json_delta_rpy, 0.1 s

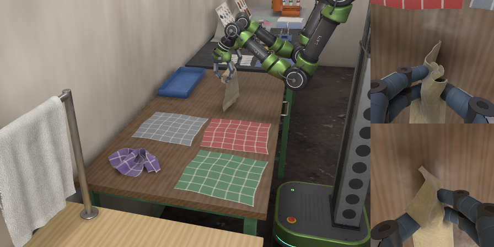R 532 -125 1005, -13 0 -99, -99 1 13, 0, tips 0 -1 145, 12 13 147, -12 17 145. L 535 95 1005, -13 1 -99, 99 -1 -13, 0, tips 0 3 145, 12 -13 146, -12 -12 146. Base. Camera 252 1702 1585, 26 -86 -45, -96 -28 -3

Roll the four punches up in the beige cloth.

{"left": {"position": {"x": -0.1, "y": 0.4, "z": 0.3}}}
